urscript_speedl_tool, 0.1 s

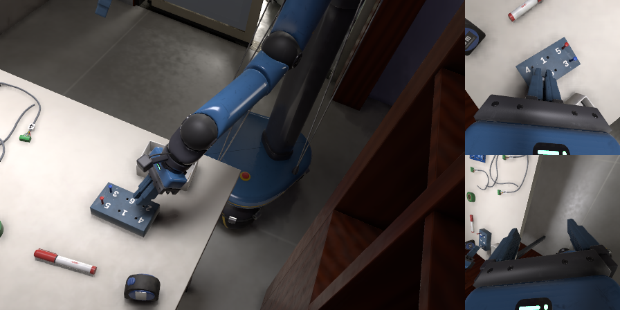R -253 682 1018, -32 87 -39, -17 35 92, 94. L -72 808 488, -49 84 -24, -46 -1 89, 8. Camera 884, 13 78 62, 99 -17 0

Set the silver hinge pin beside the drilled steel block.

speedl(in_tool([0.000, 0.000, 0.000, 0.00, 0.00, 0.00]), a=5) # right
rq_move(0) # right
speedl(in_tool([-0.005, -0.004, 0.011, -0.01, 0.04, 0.06]), a=5) # left
rq_move(236) # left
